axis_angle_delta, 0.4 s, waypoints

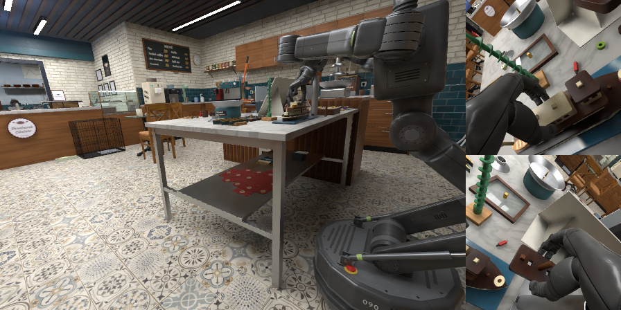R 480 -329 1012, 0 -1 -100, 100 0 0, 45, tips 15 15 125, 24 75 126, 6 76 125, -10 42 56, -22 42 51. L 464 -154 904, 1 0 -100, -100 5 -1, 40, tips 15 -18 125, 24 -73 126, 6 -73 126, -10 -42 56, -22 -42 51. Base. Camera 25 976 934, 61 -75 -27, -78 -62 -4

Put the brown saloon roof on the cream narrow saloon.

right position: 0.0 0.0 0.0; rotation: 0.48 0.32 0.82 0.2; gripper: 3.1; thumb: 0.1 1.2 -0.1; index: -0.1 -0.6 -0.1; middle: 0.0 -0.5 -0.1; ring: 0.0 -0.1 0.0; little: 0.0 0.0 0.0
left position: 0.1 2.7 5.2; rotation: 0.02 0.01 -1.00 4.8; gripper: 4.8; thumb: 0.0 0.3 0.0; index: 0.0 -0.6 0.0; middle: 0.0 -0.6 0.0; ring: 0.0 0.1 0.6; little: 0.1 0.2 0.5
base: 0.0 0.0 0.0
